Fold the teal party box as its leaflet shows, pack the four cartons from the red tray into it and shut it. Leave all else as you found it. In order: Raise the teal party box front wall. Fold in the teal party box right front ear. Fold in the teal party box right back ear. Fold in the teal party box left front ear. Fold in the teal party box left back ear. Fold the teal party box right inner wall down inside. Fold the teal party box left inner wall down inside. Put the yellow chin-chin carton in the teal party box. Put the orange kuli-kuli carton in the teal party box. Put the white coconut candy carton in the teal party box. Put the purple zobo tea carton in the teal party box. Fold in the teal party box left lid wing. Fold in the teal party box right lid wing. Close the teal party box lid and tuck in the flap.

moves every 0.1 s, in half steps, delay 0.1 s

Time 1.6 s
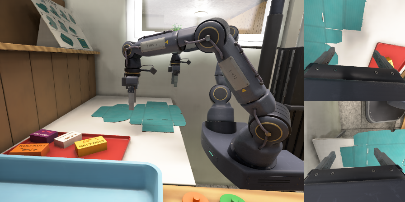C514 R537543541500600500502500400110e606466510 L479550435500600500502500400110e544479394

R460518504500500500460 L515504517500500504500
R422538510500502500460 L530508537501500510500
R407550515500502500460 L532512546501502512500
R407550515 L532512546501502512495
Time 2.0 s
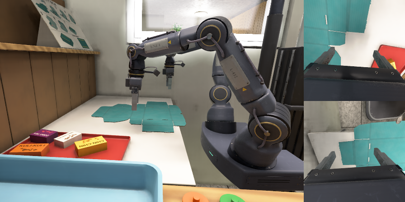C514 R523550543501600499501499400110e592466515 L483552441495600500501500400110e548477395

R405550513500502502500 L534510546501500512500
R405548513502502502460 L534510544501500512500
R403548513502502502460 L532512544501500512500
R403548513500502502460 L532512544501502512500
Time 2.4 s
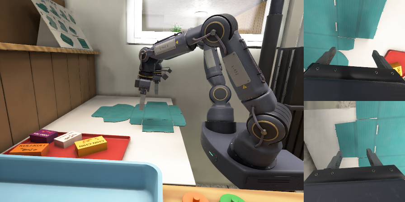C514 R502561546501600500500500400054e570472520 L490555451485599500501500400105e553474400

R405548513500502502460 L532512542501502512500
R411546513502502502460 L534510544501502512500
R444528507 L534510544501500512500
R482508501 L534512544501500512495
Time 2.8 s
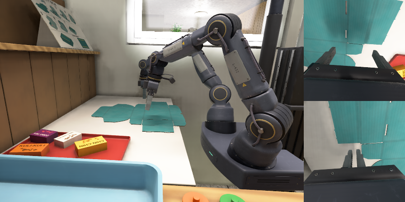C514 R485570549501600500499500400000e553482523 L496558461477597500500500400105e558473405

R500496500500500502500 L536512544501502512500
L534512546501502510500
L532512546499500510500
L530512543501500512500
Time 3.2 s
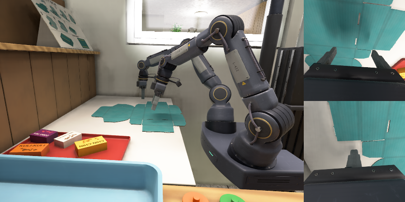C514 R484570549500600500499500400000e553482523 L503561471469595500499500400100e563473412

L519506525
L508500506
L502498498500500500500
hold
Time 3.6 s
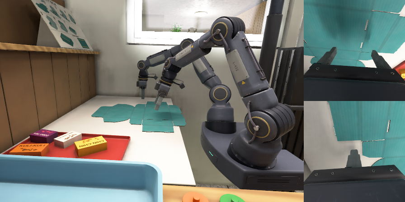C514 R484570549500600500499500400000e553482523 L506562474466594500499500400100e565473415

R502498498
hold
R504496498
R504494498 L504498496
hold
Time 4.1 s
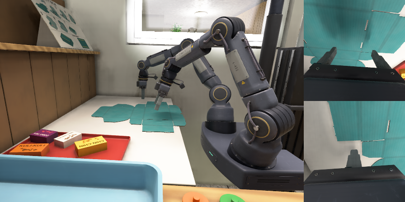C514 R485569549500600500499500400000e553482523 L506562474466594500499500400100e565473414

L502498498
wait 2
R502510498 L502498498
R504522496
R504528496
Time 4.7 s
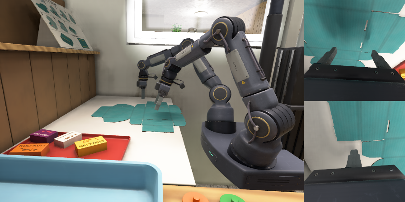C514 R485571548500600500499500400000e553482523 L506562474466594500499500400100e565473414

R502526498
R502526498
R502524498
R504516498
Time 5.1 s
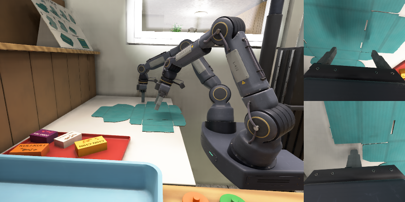C514 R485577548500600500499500400000e551484524 L506562474466594500499500400100e565473414

hold
hold
R504500494
R503498490
R503496480
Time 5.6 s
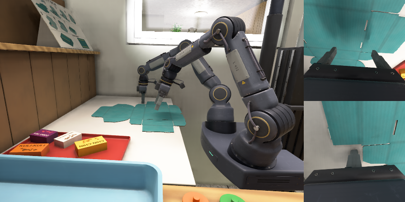C514 R485578548500600500499500400000e551484524 L506562474466594500499500400100e565473414

R501496474
R500496468
R502498464
R502498458
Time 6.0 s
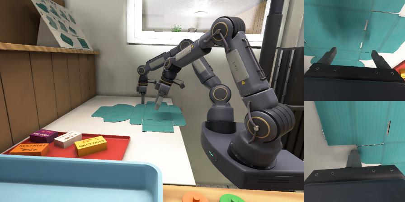C514 R485578542500600500499500400000e552482522 L506562474466594500499500400100e565473414

R502498454
R502498454
R502498452
R500498454
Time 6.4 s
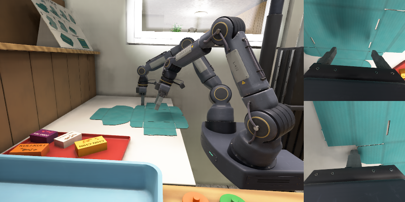C514 R485578533500600500499500400000e552480519 L506562474466594500499500400100e565473414

R500496460
R501484484
R502474508
R503478514
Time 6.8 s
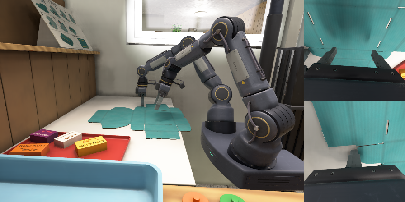C514 R485576528500600500499500400000e553479517 L506562474466594500499500400100e565473414

hold
hold
hold
R481492487500480500515 L510526503500496500500
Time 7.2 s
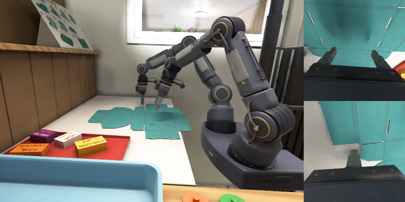C514 R485574529500600500499500400000e553479518 L506562474466594500499500400100e565473414

R463484474498458498530 L518554507500492500500
R454482466498448498500 L514562505
R454482466498448500540 L508552502500498502500
R454482466498448500528 L504542498
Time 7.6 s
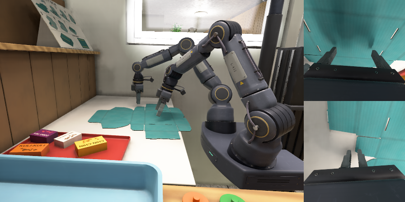C514 R476571523501600499533498406032e547483517 L508573476466594499503500400100e564476421

R454480468500450498528 L502528498
R454480468500450498500 L502514498
R454482466498448500516
R456484470498450500500
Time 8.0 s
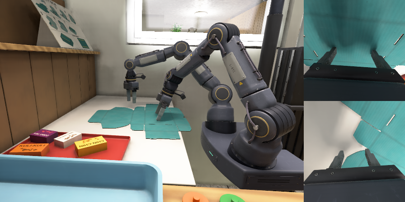C514 R465567517503600498566497425074e539488515 L508576476465594499503500400100e564477422

R454482468498450500516 L502508498
R452482466498450500500
R456484468498450498514
R459488472500454498500
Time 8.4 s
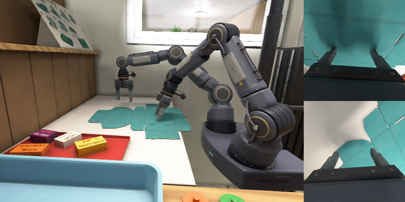C514 R455564510505600498589495454104e531496511 L508576476465594499503500400100e564477422

R463498476500460500500
R479520483500474500500
R492538490500488500500
R498528498
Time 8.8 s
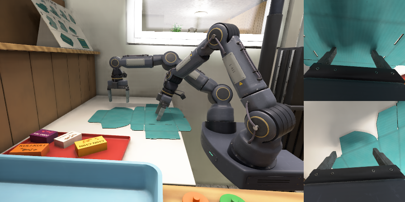C514 R450568507506600499596494474104e525503508 L508576476465594499503500400100e564477422

R500510500
hold
R502498498
R502500498 L502510498
R502514498 L500516498
R502528498 L500522500
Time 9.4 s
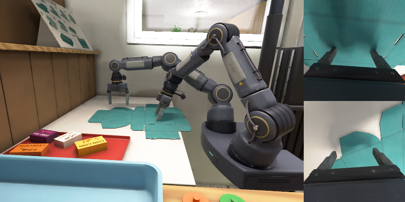C514 R450570507505600499596494474104e524504509 L508576476465594499503500400100e564477422

R502538500 L500524500
R502536500
R504522500
R508506498
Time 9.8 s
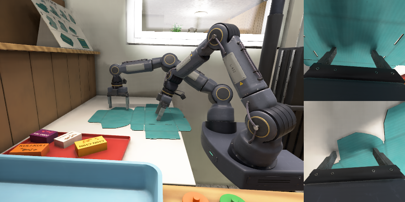C514 R450577506506600499596494474103e524505509 L508576476465594499503500400100e564477422

R512502497
R514500495
R514500495
R514500495
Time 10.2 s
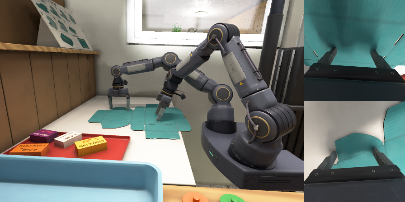C514 R451577506505600499596495473104e525503510 L508576476465594499503500400100e564477422

R512496497498498498500
R512488497
R512480497496498498500
R512474497492498498500
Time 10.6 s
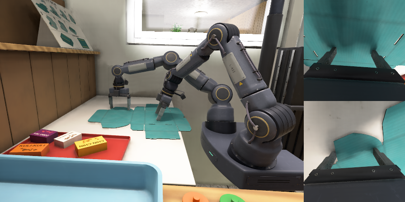C514 R452576506503600499596496474105e527501511 L508576476465594499503500400100e564477422

R514466497486498499500
R516458497480496501500
R520454499472496501500
R522450497468498504500
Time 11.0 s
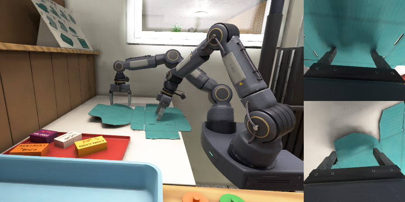C514 R453568506500599487597497476105e531498516 L508576476465594499503500400100e564477422

R526450493468504504500
R528450491468510504500
R531450486474518503500
R531454484482522501500
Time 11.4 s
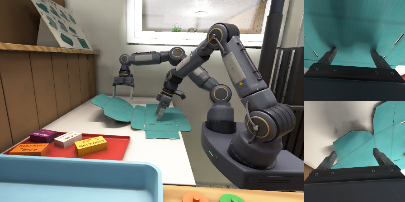C514 R456558506493593465596497471105e540493523 L508576476465594499503500400100e564477422

R523470487490516499500
hold
hold
hold
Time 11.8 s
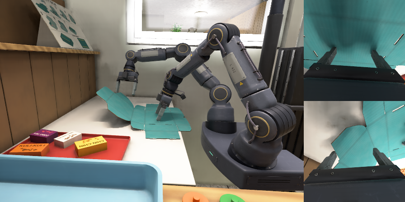C514 R459552505487591461592497462105e544489524 L508576476465594499503500400100e564477422

R522478493500498496500
R540456494504496496500
R556440497506488496500
R568436501506480494500
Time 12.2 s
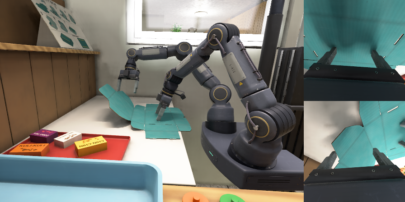C514 R464547505489592463593496463104e549485523 L508576476465594499503500400100e564477422

R582436508508472496500
R595440513508468496500
R599452515506468496500
R601462515504470498500
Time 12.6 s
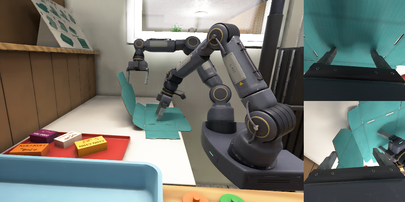C514 R482534507498594467598496482104e563477523 L508576476465594499503500400100e564477422

R607472515502472498500
R609482515502476498500
R607496513502482498500
R599506509500490498500
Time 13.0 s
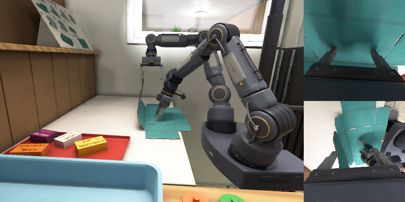C514 R504529510505595469600495501104e581469520 L508576476465594499503500400100e564477422

R590512505500494498500
R576516504
R546512502
hold
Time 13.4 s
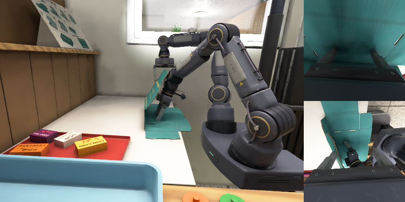C514 R522532511506595469600495505104e595466514 L508576476465594499503500400100e564477422

R502500500
hold
R492498498
R450488499500502500500
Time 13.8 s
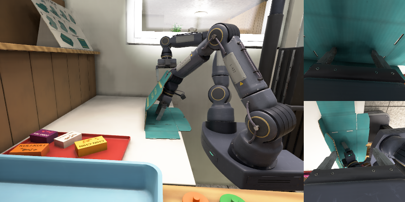C514 R523532511506595469600495505104e594466514 L508576476465594499503500400100e564477422

R404480495500504500500
R379486492500508500500
R379494492500510500500
R397486513500510500500
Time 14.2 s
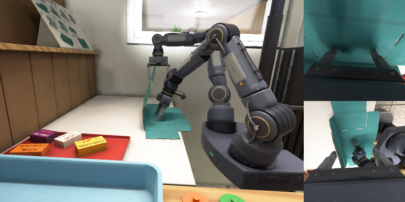C514 R503529511505595469600495501104e575472521 L508576476465594499503500400100e564477422

R424476534 L498520500
R478486541506504504500 L500506500
R534508532514502507500 L498490500500502498500
R579526522521500511500 L498482498500518500500
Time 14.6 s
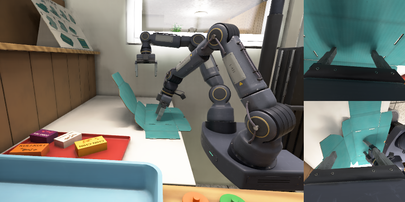C514 R492527517503596472600496497104e570474523 L508576476466594499502500400100e564477422

R603538511525500513500 L500482496500538500497
R610546504527500513500 L502490494500552500500
R608550501525500511500 L498494494500558500500
R596552489520500509500 L498498494500562498500
